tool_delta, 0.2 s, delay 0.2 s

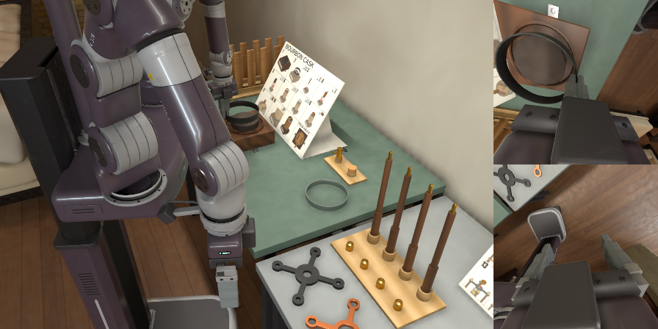R -51 575 458, 0 100 0, 4 0 -100, 94. L -109 778 1342, -1 100 -1, -90 -1 -44, 3. Base. Camera 1684, -2 60 80, 100 4 0

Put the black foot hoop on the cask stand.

R499500500500500500500 L508499505501500506497 B500500500
